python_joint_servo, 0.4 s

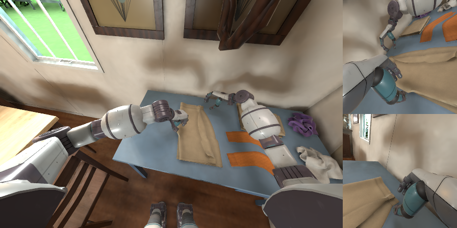R joints 26 36 -14 86 72 -55 -21, 712 -292 885, 7 37 -93, 88 42 24, 45, tips 21 25 154, 30 91 154, 6 91 154. L joints 51 36 -71 121 36 -68 30, 491 -48 915, 0 3 -100, -67 74 2, 45, tips 21 -25 153, 30 -91 155, 6 -91 154. Torso joints 568. Base. Head 0 52. Camera 102 0 1541, 62 0 -79, 0 -100 0
right.servo_j([0.457, 0.635, -0.245, 1.508, 1.261, -0.955, -0.364])
right.gripper.move(0.045)
right.move_thumb(0.021, 0.025, 0.154)
right.move_index(0.030, 0.091, 0.154)
right.move_middle(0.006, 0.091, 0.154)
left.servo_j([0.889, 0.626, -1.242, 2.110, 0.621, -1.181, 0.523])
left.gripper.move(0.045)
left.move_thumb(0.021, -0.025, 0.153)
left.move_index(0.030, -0.091, 0.155)
left.move_middle(0.006, -0.091, 0.154)
torso.move(0.568)
base.move(0.000, 0.000, 0.000)
head.move(0.001, 0.908)

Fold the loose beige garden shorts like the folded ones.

right.servo_j([0.455, 0.634, -0.246, 1.506, 1.261, -0.955, -0.365])
right.move_index(0.030, 0.092, 0.154)
right.move_middle(0.006, 0.090, 0.155)
left.servo_j([0.910, 0.676, -1.224, 2.005, 0.711, -1.061, 0.434])
head.move(0.003, 0.909)
